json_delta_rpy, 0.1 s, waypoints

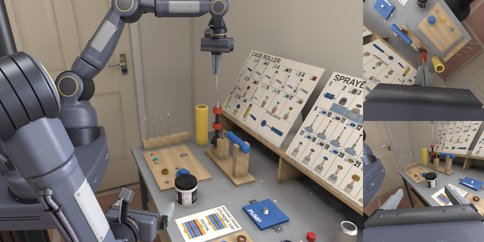R 349 -215 954, 25 93 -26, 97 -26 0, 110. L 576 261 1168, 0 -1 -100, -85 52 0, 2. Base. Camera 441 -776 1424, 0 92 -40, 100 -1 -3

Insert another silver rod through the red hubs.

{"right": {"position": {"x": -0.1, "y": 0.1, "z": 0.1}}, "left": {"position": {"x": -0.3, "y": 0.6, "z": -51.1}, "rotation": {"roll": 0.8, "pitch": 0.0, "yaw": 0.0}, "grip": 0.00}, "base": {"forward": 0.1, "left": 0.2, "turn_left": -0.1}}
